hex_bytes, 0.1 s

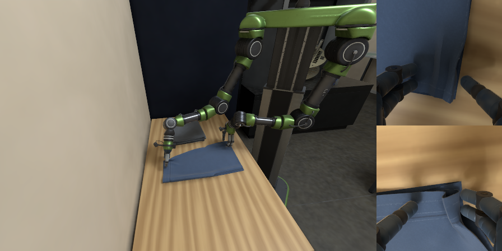R -167 726 805, -17 98 0, -7 -1 100, 55, tips 0 -37 145, 12 35 146, -12 36 146. L 233 726 973, -19 98 -2, -24 -3 97, 56, tips 0 37 145, 12 -36 147, -12 -36 147. Base. Camera 761, -2 51 86, 100 4 0

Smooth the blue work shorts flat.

80280E80D8008008008F28008008008008008008008008007FE8108128008008008E7800800800800800800800800800800800800
